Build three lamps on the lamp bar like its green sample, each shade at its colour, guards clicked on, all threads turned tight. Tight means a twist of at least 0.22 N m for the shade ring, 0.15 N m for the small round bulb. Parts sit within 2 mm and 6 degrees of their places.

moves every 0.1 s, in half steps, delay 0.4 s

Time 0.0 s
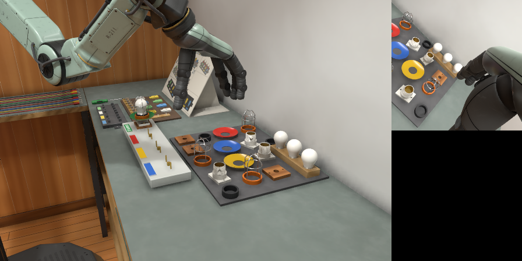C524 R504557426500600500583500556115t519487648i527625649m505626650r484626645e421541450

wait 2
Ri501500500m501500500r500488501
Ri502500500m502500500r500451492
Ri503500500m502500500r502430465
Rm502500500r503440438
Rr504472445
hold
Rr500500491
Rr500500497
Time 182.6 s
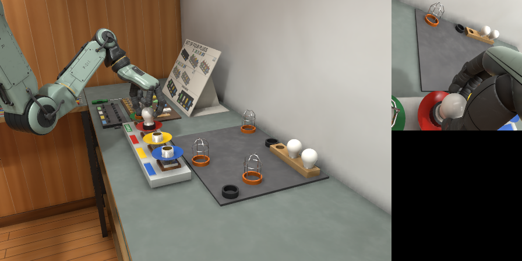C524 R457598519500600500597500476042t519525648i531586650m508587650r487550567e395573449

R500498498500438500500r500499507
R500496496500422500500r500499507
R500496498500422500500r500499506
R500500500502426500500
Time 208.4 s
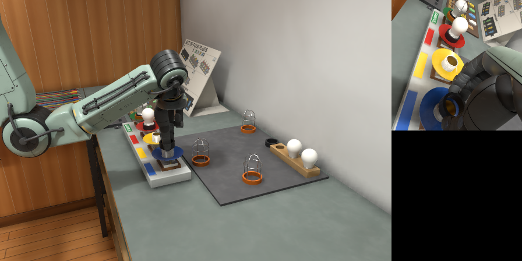C524 R477602466500600500494500600036t519528648i531584650m508584650r487552568e405574425

R502510500
R500510500
R500510500
R500512500
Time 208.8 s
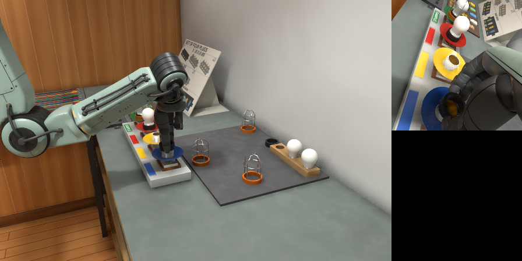C524 R477604467500600500493500600036t519528648i531584650m508584650r487552568e404575425

R500512500
R500510500
R500508500
R500508500
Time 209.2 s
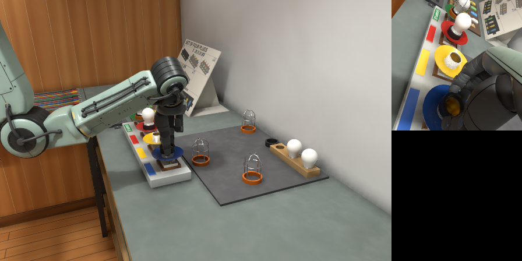C524 R477606467500600500493500600036t519528648i531584650m508584650r487552568e404575425

R500508500500500500500
R500500500
hold
hold
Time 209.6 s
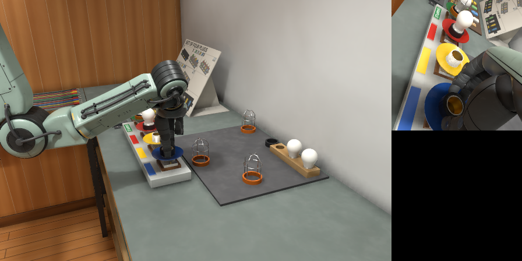C524 R477607467500600500493500600036t519528648i531583650m508584650r487552568e403575425

hold
hold
hold
R500502500500512500500
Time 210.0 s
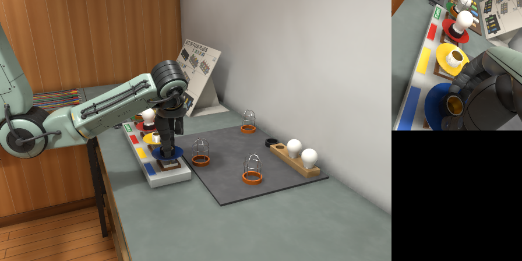C524 R477607467500600500493500600036t519528648i531583650m508584650r487552568e403575425

R500502500500528500500
R498502500500552500500
R498502500500574500500
R498502500500580498500
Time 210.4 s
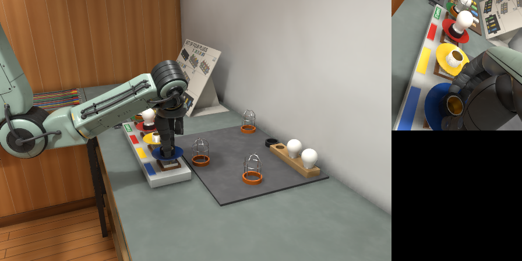C524 R477607467500600500497500600036t519528648i531583650m508584650r487552568e402575425

R498502500500574498500
R500502500500570498500
R500502500500568498500
R500500500500562498500
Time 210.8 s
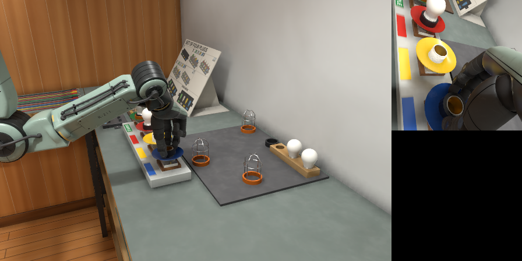C524 R477607467500600500550500587036t518528648i531583650m508584650r487552568e388577423

R500502502500560500500
R500502502500558500500
R500502500500558498500
R500502502500558500500
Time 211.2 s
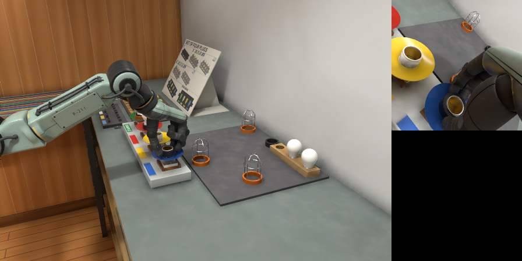C524 R477607467500600500585500553036t519528648i531583650m508584650r487552568e377576420

R500502502500558500500
R500502502500558500500
R500502502498564500500t504513498
R500502502498570502500
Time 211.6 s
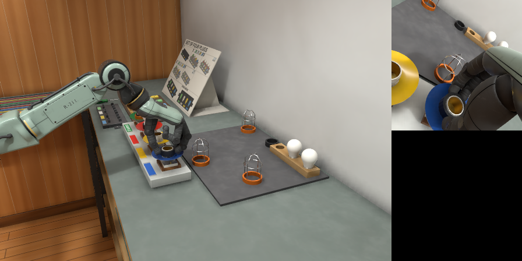C524 R477607467500600501599500517036t518528648i531583650m508584650r487552568e376576418

R500502502500572502500t503510499i499495499m500495499
R500500502500572502500t500504500i500498500m500498500
R500500502500566502500t499500500i500501500m500501500
R500500502498514502500t499499500
